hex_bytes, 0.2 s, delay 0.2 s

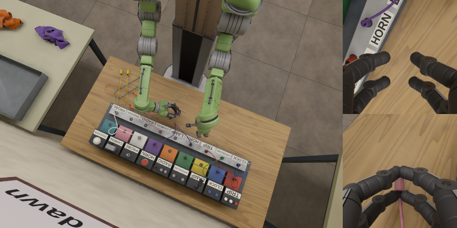R 33 1164 309, 76 65 0, 0 -1 -100, 0, tips 18 -4 146, 18 5 145, -18 8 146, -18 -10 146. L 159 1071 191, 0 100 0, -8 0 100, 24, tips 18 20 147, 18 -20 146, -18 -20 146, -18 20 147. Base. Camera 1237, 0 97 25, 100 0 0

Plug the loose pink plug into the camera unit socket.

8208057E57FF7D4802FFD800800800800800800800800800800800800800800800800800800CF6800800800800800800800800800800800800800800800
